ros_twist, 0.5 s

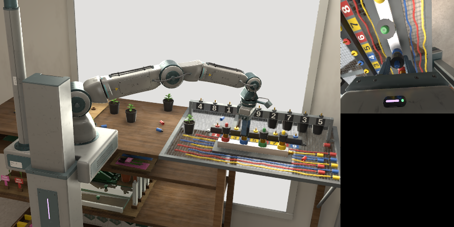R 393 -637 108, 0 1 -100, -98 18 0, 36. Base. Camera -1423 -759 962, 89 23 -40, 26 -97 3

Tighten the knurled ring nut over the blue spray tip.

twist: {linear: {x: -0.004, y: 0.003, z: -0.001}, angular: {x: -0.04, y: 0.01, z: -1.94}}
gripper: {position: 0.026}
cmd_vel: {linear: {x: 0.000, y: 0.000}, angular: {z: 0.000}}
